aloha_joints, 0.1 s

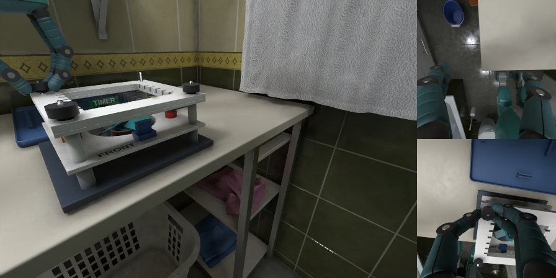R joints 110 43 -61 89 86 -101 143, 543 -51 852, 1 -1 -100, 28 -96 1, 15, tips 0 -16 145, 12 16 146, -12 16 146. L joints 76 82 -18 131 -76 111 -21, 382 268 904, 0 0 -100, 0 -100 0, 126, tips 0 75 145, 12 -74 147, -12 -74 147. Torso joints 345. Base. Head -40 26. Camera 160 -59 897, 69 -58 -44, -64 -77 0
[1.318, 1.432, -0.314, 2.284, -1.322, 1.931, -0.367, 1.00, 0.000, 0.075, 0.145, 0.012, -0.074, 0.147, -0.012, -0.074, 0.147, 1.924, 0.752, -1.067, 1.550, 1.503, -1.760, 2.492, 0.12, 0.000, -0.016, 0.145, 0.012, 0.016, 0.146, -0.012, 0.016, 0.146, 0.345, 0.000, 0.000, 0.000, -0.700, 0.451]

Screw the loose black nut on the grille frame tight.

[1.321, 1.434, -0.312, 2.284, -1.319, 1.932, -0.366, 1.00, 0.000, 0.075, 0.145, 0.012, -0.074, 0.147, -0.012, -0.074, 0.147, 1.929, 0.755, -1.069, 1.553, 1.505, -1.756, 2.843, 0.01, 0.000, -0.017, 0.145, 0.012, 0.016, 0.145, -0.012, 0.017, 0.146, 0.344, 0.000, 0.000, 0.000, -0.700, 0.451]
